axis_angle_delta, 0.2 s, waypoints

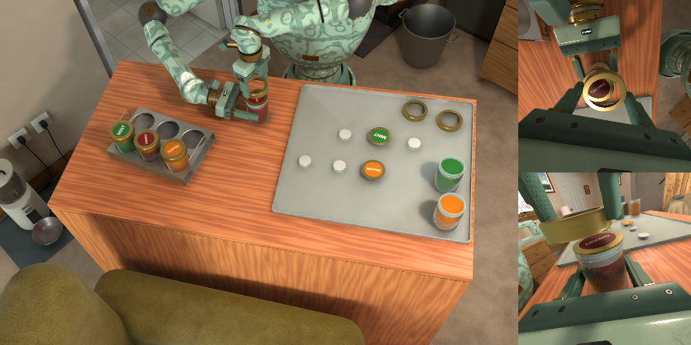R 495 -102 51, 5 99 -14, 100 -5 1, 67. L 481 -106 137, -1 0 -100, -90 43 1, 74. Base. Camera 1493 249 1297, -51 -20 -84, -23 97 -9

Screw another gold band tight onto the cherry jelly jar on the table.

right position: 0.0 0.0 0.0; rotation: -0.52 0.77 -0.36 0.2; gripper: 5.6
left position: 0.3 -0.7 -0.4; rotation: -0.57 -0.38 0.73 0.7; gripper: 6.4
base: 0.0 0.0 0.0
